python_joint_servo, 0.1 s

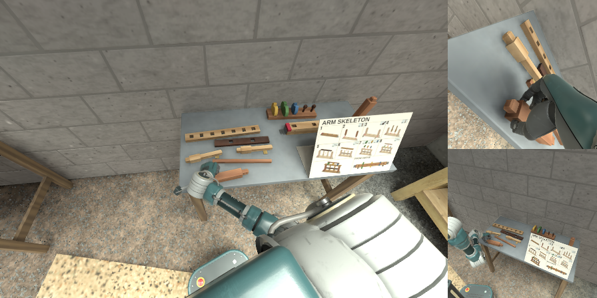R joints 1 12 -30 93 -29 -75 44, 453 -151 27, -9 -34 -94, 97 -26 0, 20, tips 15 21 125, 15 68 125, 6 44 73, -10 40 65, -21 39 59. Torso joints 818. Base. Head -27 56. Camera 115 -35 788, 50 -25 -83, -45 -89 0
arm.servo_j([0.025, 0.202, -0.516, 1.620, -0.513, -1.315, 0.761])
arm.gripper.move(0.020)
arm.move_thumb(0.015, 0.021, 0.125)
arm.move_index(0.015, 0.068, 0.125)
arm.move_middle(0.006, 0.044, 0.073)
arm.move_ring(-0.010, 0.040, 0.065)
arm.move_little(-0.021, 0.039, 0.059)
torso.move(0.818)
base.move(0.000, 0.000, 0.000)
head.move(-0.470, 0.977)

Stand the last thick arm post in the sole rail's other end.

arm.servo_j([0.017, 0.212, -0.507, 1.672, -0.502, -1.347, 0.735])
arm.gripper.move(0.005)
arm.move_thumb(0.016, 0.027, 0.124)
arm.move_index(0.015, 0.062, 0.125)
arm.move_middle(0.006, 0.044, 0.070)
arm.move_ring(-0.010, 0.040, 0.063)
arm.move_little(-0.020, 0.039, 0.057)
